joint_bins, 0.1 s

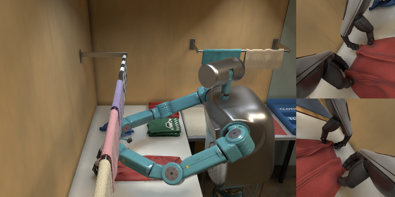R joints 75 6 -60 52 45 -57 13, 686 -31 18, 0 0 -100, 89 46 0, 34, tips 15 23 124, 21 71 125, 4 71 125. L joints 69 10 -47 56 40 -61 5, 691 83 17, 0 0 -100, -89 45 0, 34, tips 15 -23 124, 21 -72 125, 4 -71 125. Torso joints 224. Base. Camera 467 1136 986, 0 -89 -45, -100 0 0

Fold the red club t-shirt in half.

128 129 128 131 128 126 130 90 128 128 128 128 128 128 128 128 128 128 129 128 131 128 126 129 89 128 128 128 128 128 128 128 128 128 128 128 128 128
